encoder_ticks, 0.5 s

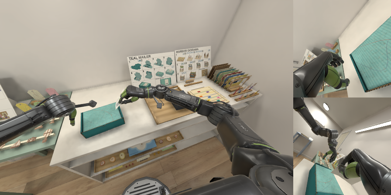R joints 60 36 -69 88 -26 39 93, 491 34 1023, 5 79 -61, 5 61 79, 0, tips 15 44 122, 17 54 125, 7 45 63, -10 43 56, -22 42 51. L joints 73 56 -77 118 38 -98 68, 486 302 963, -5 31 -95, -95 -30 -5, 55, tips 15 -12 124, 21 -82 125, 4 -82 125, -13 -82 122, -28 -84 110. Torso joints 431. Base. Camera 104 -18 1405, 71 -16 -69, -22 -98 0
2731,2453,1264,3047,1748,2486,3103,0,15,44,122,17,54,125,7,45,63,-10,43,56,-22,42,51,2879,2680,1169,3386,2477,927,2820,55,15,-12,124,21,-82,125,4,-82,125,-13,-82,122,-28,-84,110,431,0,0,2048

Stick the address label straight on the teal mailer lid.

2774,2201,1226,2762,1748,2694,3044,0,20,59,116,20,36,116,7,45,63,-10,43,56,-22,42,51,2879,2681,1170,3388,2478,927,2821,55,15,-12,124,21,-82,125,4,-82,125,-13,-83,122,-28,-84,110,431,0,0,2048
